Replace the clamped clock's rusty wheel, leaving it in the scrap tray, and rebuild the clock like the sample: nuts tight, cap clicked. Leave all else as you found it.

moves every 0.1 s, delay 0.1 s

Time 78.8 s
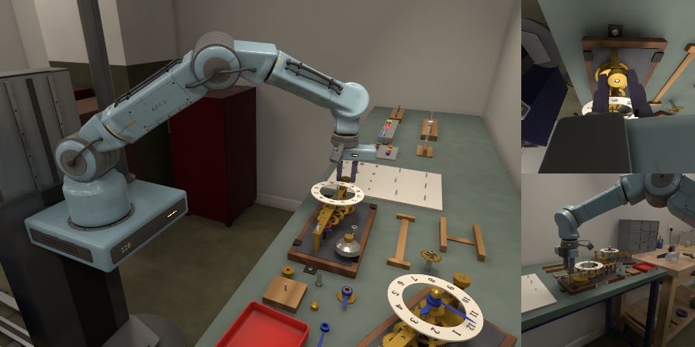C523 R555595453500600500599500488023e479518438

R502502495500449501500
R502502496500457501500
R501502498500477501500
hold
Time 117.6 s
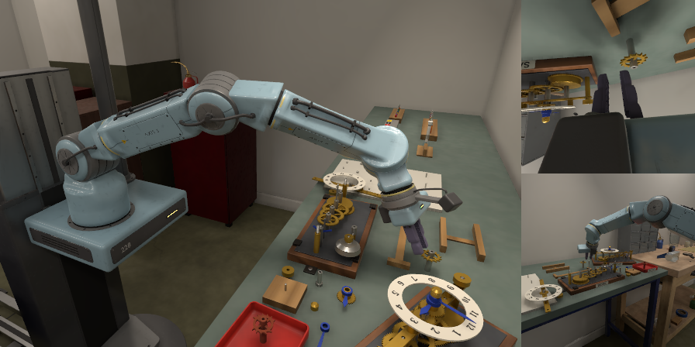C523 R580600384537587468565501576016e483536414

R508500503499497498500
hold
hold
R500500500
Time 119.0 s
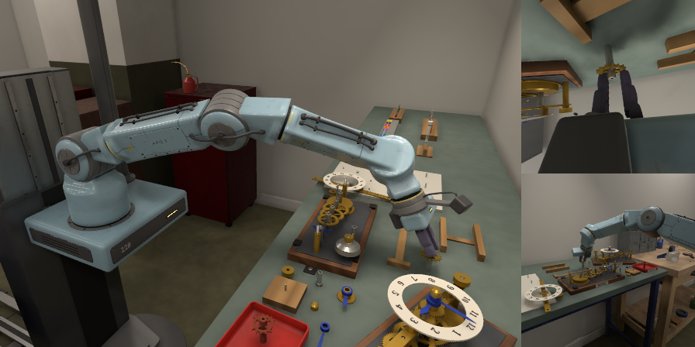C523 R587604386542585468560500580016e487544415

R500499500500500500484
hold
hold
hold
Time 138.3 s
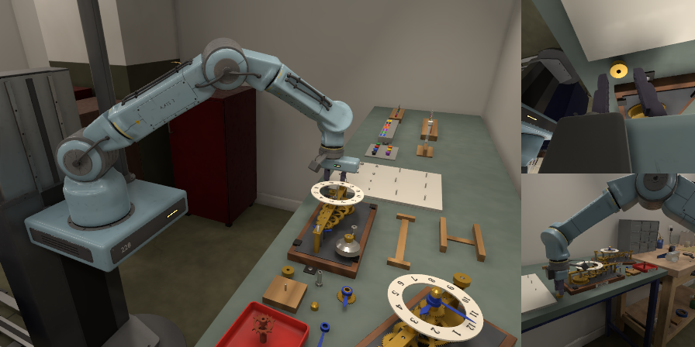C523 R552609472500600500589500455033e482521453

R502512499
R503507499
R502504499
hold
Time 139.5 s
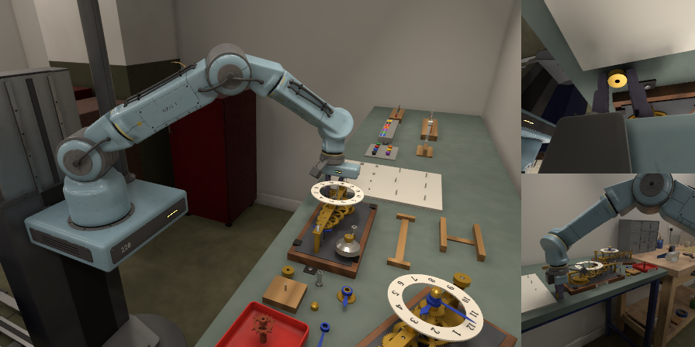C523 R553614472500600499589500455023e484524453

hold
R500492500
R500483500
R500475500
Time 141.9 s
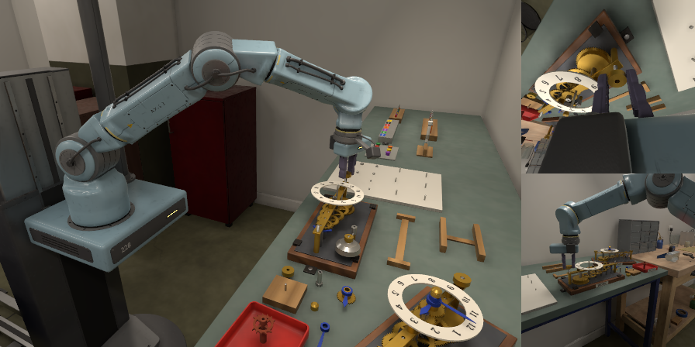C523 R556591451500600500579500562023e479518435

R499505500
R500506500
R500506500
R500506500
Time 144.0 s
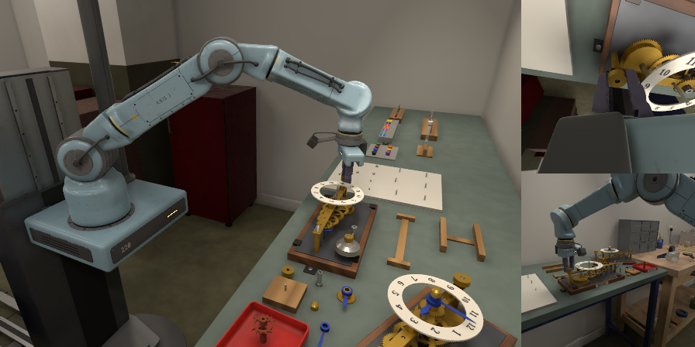C523 R559594455500600500487500401023e481519453

R505500496500558500500
R504500495500558499500
R503500495500559499500
R502500494500557499500
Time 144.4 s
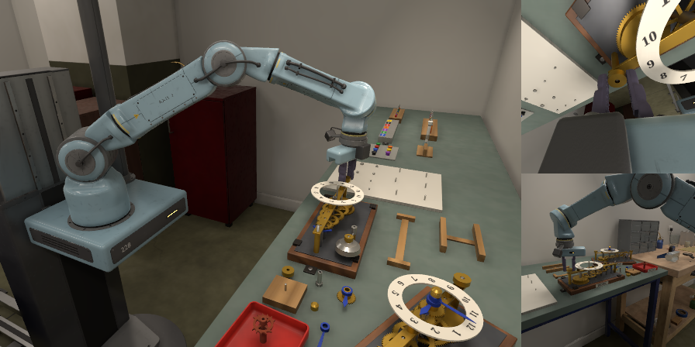C523 R561595454500600500415500447023e482522458

R500500494500557499500
R499499494500558499500
R498499495500559499500
R497499495500558499500
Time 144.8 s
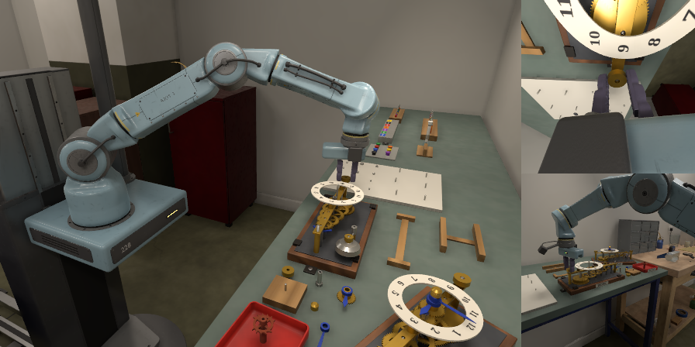C523 R561595451499600500404499530023e483524463

R496499496500558499500
R495499497500559499500
R496499498500549499500
R498499499499527499500
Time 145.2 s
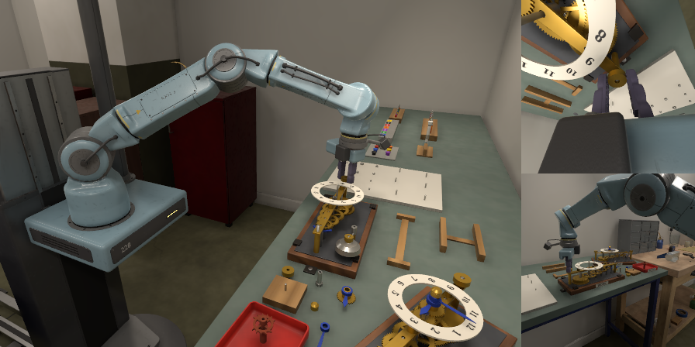C523 R559595450499600501461499592023e482525468

hold
hold
R501498498500500499510
R502498497500496499500
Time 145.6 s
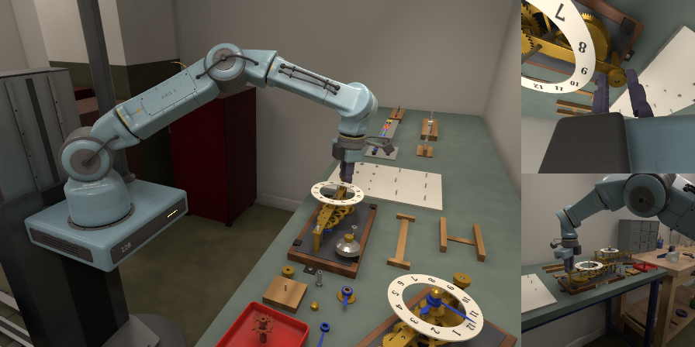C523 R559595449500600500484500599023e482525471

R504499498499475500500
R507501501499454501500
R507501503500444501500
R506500505500442501500
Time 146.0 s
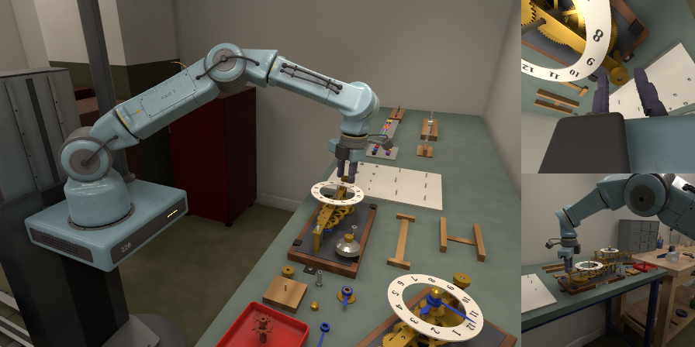C523 R560594449500600500451500587033e483525467

R504500507500443500500
R503501508500443500500
R501500508500441500500
R500500508499442501500
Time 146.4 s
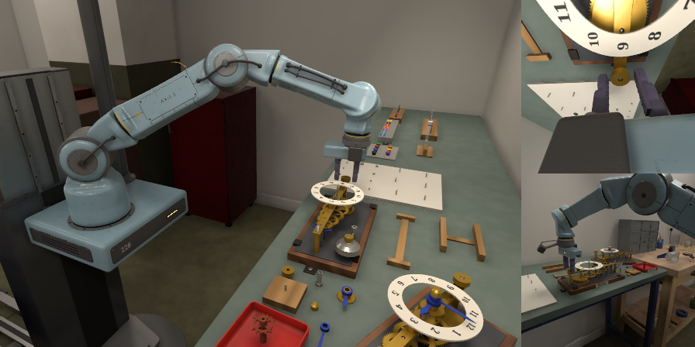C523 R562594452500600500402500519033e483524461

R497500508499442501500
R496500507500442501500
R495500505500443500500
R494501504500442500500
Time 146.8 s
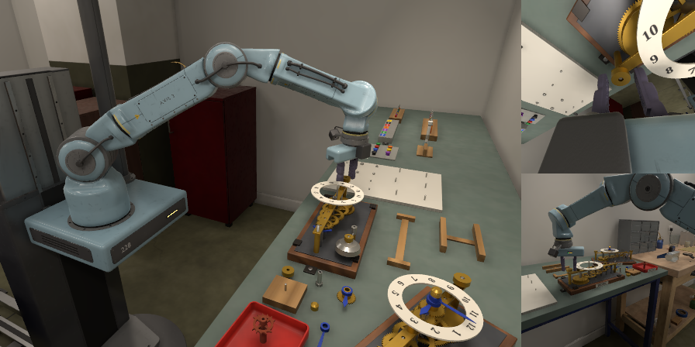C523 R561594455500600500422500437033e483522457

R492500504500443501500
R492500502499443501500
R492500500499442500500
R492500498500443500500
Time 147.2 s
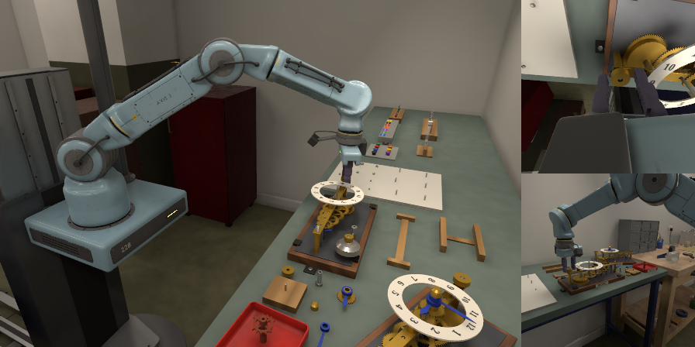C523 R559594456500600500498500400033e481519452

R493500496500444501500
R494501495500443501500
R495500494500445500500
R496499493500446500500
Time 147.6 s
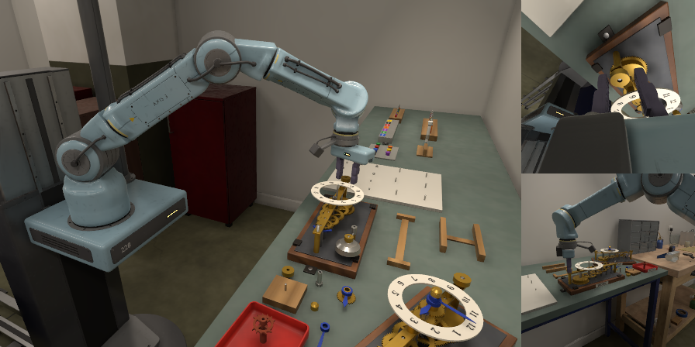C523 R555595455500600500575500433033e479516445

R498500493500445501500
R499501493500446501500
R501500493500448500500
R502500493500449500500
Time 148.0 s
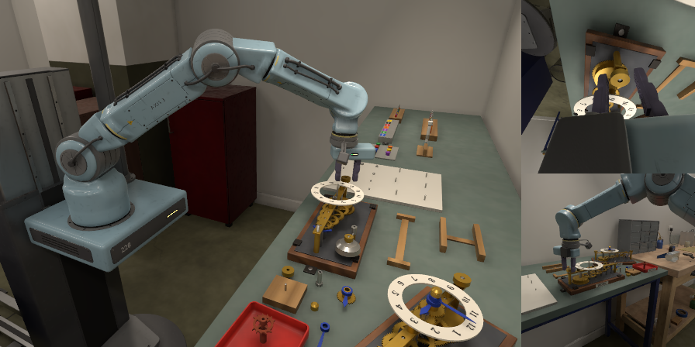C523 R554594452500600500600500508033e479516438

R503501495500457500500
R504501499500478500500
R503499501500493500467
R502500502
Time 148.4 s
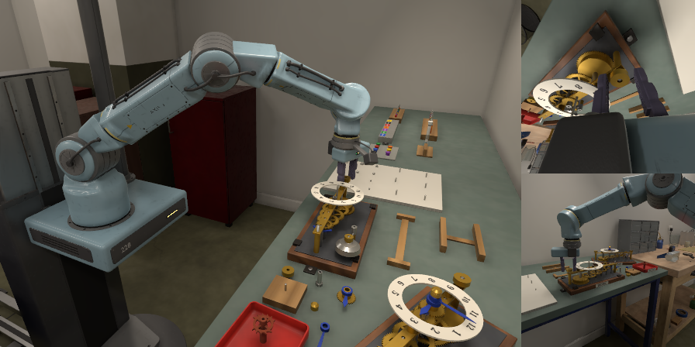C523 R556594450501600500579500561033e479518434

hold
hold
hold
hold
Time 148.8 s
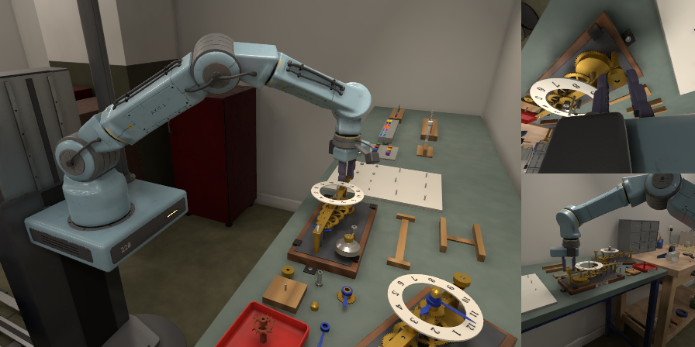C523 R556594451500600500578500562024e480519435

R500500501500508500500
R499500502500529500500
R499500504500546500500
R499500505500552500500
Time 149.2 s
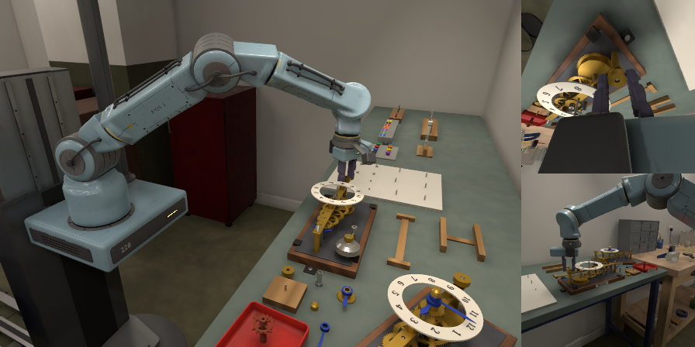C523 R556594451500600500589500547023e480518436

R500500505500553499500
R501500505500554499500
R503500505500555499500
R504500504500554499500
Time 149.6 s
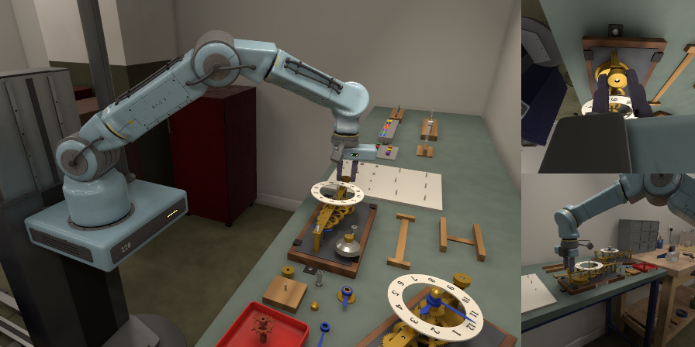C523 R555594453500600500595500469023e479517442

R505500504500555499500
R505500503500556499500
R506500502500554499500
R506500500499555499500
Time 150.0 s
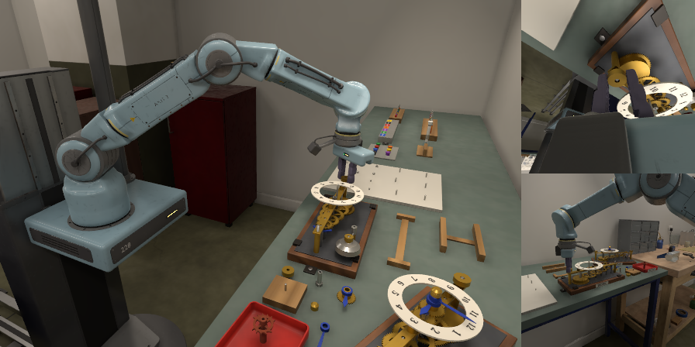C523 R557595455499600501541501409023e480518448

R506499499499558499500
R506499498499558499500
R506499497500558499500
R505499496500557499500
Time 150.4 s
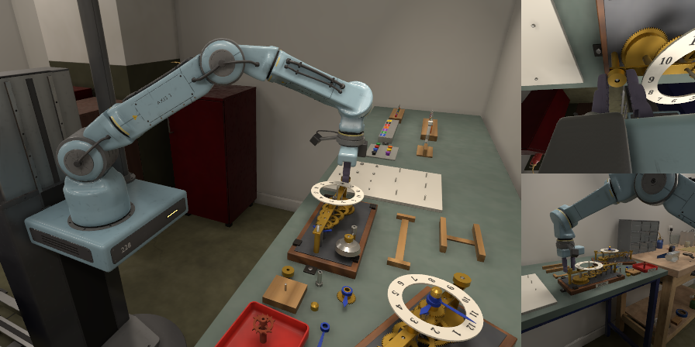C523 R559595455500600500459500409023e481520454

R504499495500558500500
R503499494500558499500
R502499494500557499500
R500499494500558499500
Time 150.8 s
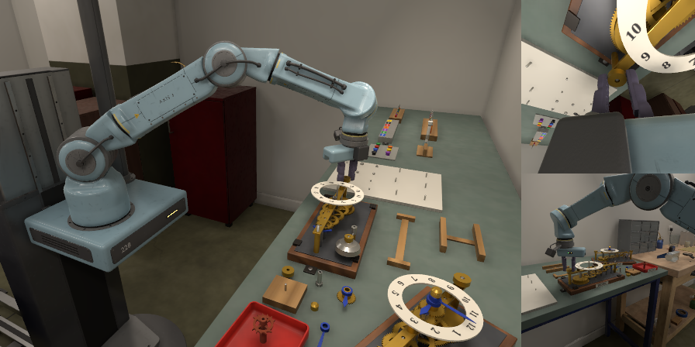C523 R561595453500600500404500472023e482522459

R499499494500557499500
R498499495500559499500
R497499495500558499500
R496499496500557499500
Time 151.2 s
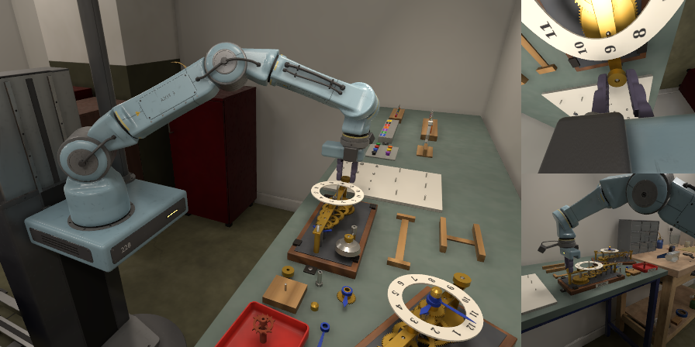C523 R561595451500600500417500556023e483524464

R495498497500558499500
R496498498500543499500
R498498499500520499500
R500498500
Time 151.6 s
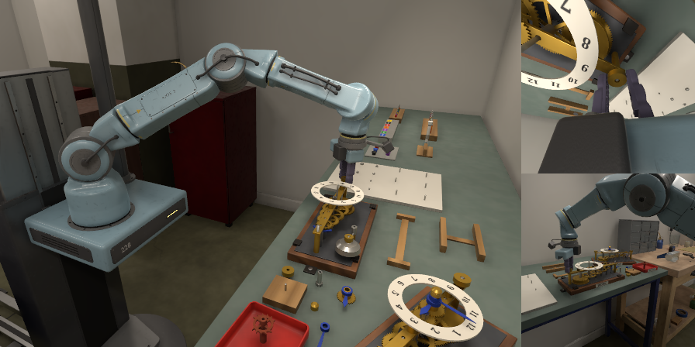C523 R559595449500600500480500598023e482525470

hold
R500498500500500500510
R501498499
R501498497
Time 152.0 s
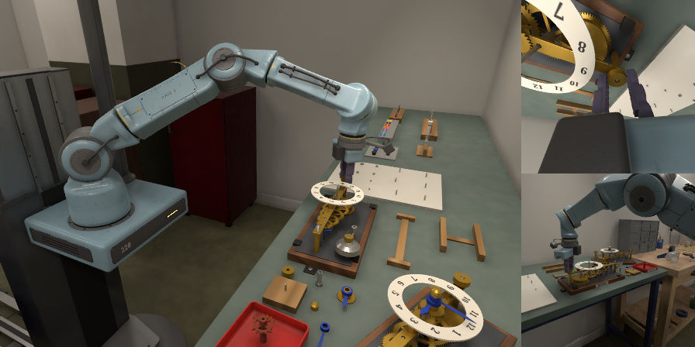C523 R559595449500600500484500599024e482525470

R502501497500484500500
R505502500499461500500
R507501503499447500500
R507500505500442501500
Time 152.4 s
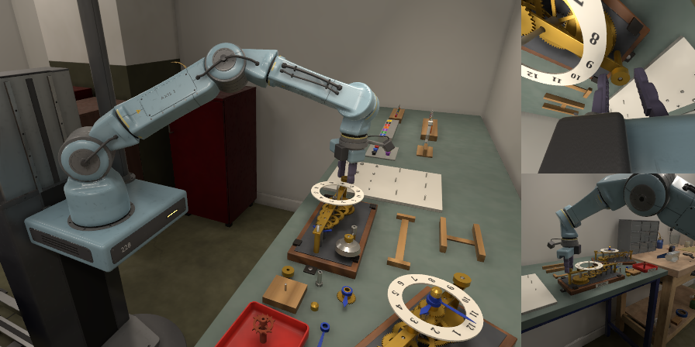C523 R560595449500600500459500591034e483525467

R505500505500441501500
R503500507500443501500
R502500509500442501500
R501501508500441500500
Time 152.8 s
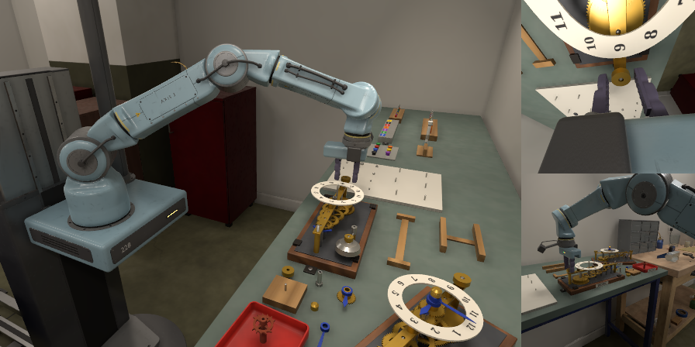C523 R562594451500600500404500528034e483524461

R498501507500443500500
R496500508499442501500
R495500507499442501500
R494500505500442501500
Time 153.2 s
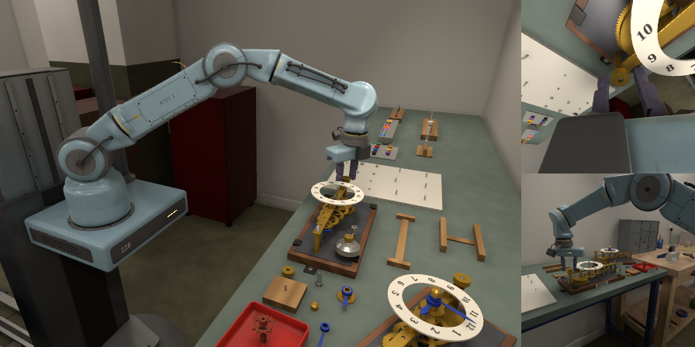C523 R562595455500600500417500444034e483523457

R493500503500443500500
R492500502500442500500
R491500501500441501500
R492500499500442501500
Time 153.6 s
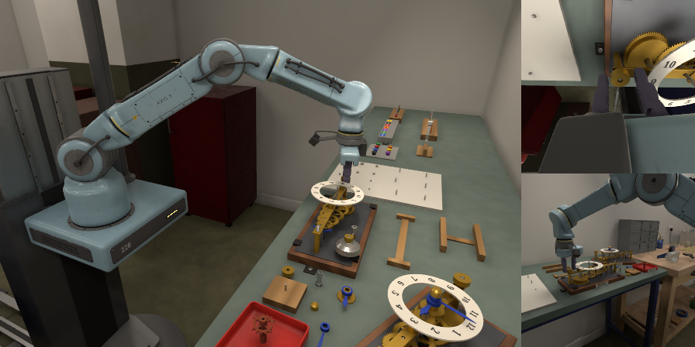C523 R559595456500600500489500401034e481519452

R493500497500444500500
R494500496500444500500
R495500495500445500500
R496500494500445500500
